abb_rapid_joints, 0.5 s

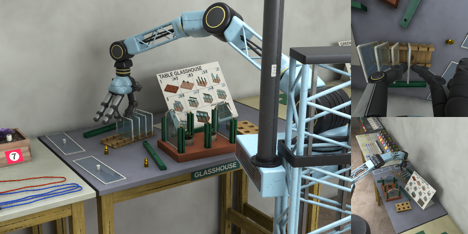R joints -26 60 31 59 -28 67 -74, 728 570 109, -1 2 -100, -61 79 3, 7, tips 0 -17 176, 30 122 159, 0 14 178, -30 119 162. Torso joints 471. Base. Camera -1418 648 792, 94 -13 -31, -14 -99 -1
MoveAbsJ [-25.8,60.4,31.3,58.6,-27.8,67.1,-74.0], vmax, fine, tool0;
g_MoveTo 7.0;
Set_thumb [0.0,-16.6,176.0];
Set_index [30.3,122.3,159.2];
Set_middle [0.0,13.8,178.4];
Set_ring [-30.3,118.8,162.1];
Set_torso [470.8];
Set_base [0.0,0.0,0.0];

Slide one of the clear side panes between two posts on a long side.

MoveAbsJ [-25.7,59.9,31.4,58.6,-27.6,67.6,-74.0], vmax, fine, tool0;
g_MoveTo 0.0;
Set_thumb [0.0,-7.6,173.4];
Set_index [30.3,123.2,158.3];
Set_middle [0.0,0.5,174.1];
Set_ring [-30.3,122.8,158.1];
